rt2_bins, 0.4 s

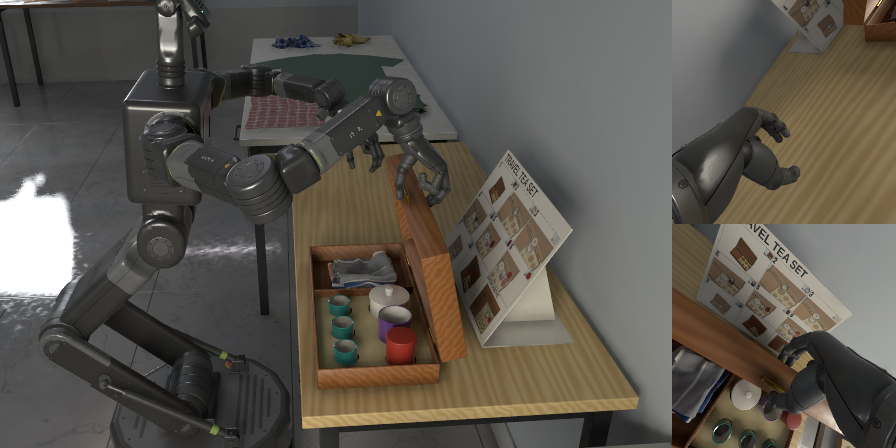R 540 -348 281, -24 0 -97, 97 1 -24, 47, tips 15 16 125, 24 77 125, 6 77 125, -10 40 66, -21 39 59. L 492 233 113, 0 0 -100, -90 43 0, 45, tips 15 -17 125, 24 -77 125, 6 -77 126, -10 -40 66, -21 -39 60. Base. Camera 300 -1622 870, 5 89 -45, 100 -7 -1

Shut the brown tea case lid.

0 125 128 128 128 125 128 133 128 128 128 128 128 128 128 128 128 128 128 128 128 128 128 128 128 128 128 128 128 135 128 128 128 128 128 128 128 128 128 128 128 128 128 128 128 128 128 128
